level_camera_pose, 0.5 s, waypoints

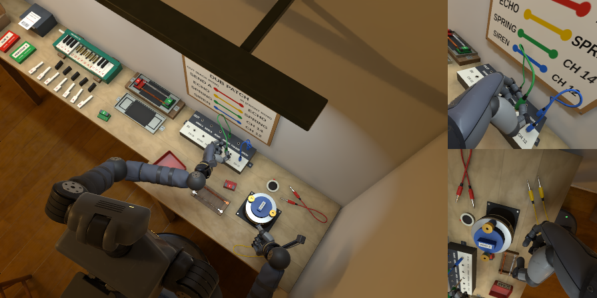R 156 1475 262, -44 42 80, 25 91 -34, 12, tips 17 27 106, 17 66 108, 7 43 74, -10 40 66, -21 40 59. L 47 1503 587, 79 52 31, 36 0 -93, 0, tips 18 -36 105, 19 -57 107, 7 -45 63, -10 -42 56, -22 -42 51. Base. Camera 1647, 2 93 37, 100 -2 0
R539869315456542580525591466012t500500500i500500500m500500500r500500500l500500500 L512876397579552531536500407000t500500500i500500500m500500500r500500500l500500500 B500500500

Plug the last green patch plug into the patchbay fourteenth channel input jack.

R539869315456542580525591466013t499500500 L517886402581549532536503407000t501486492i502515491r500501501
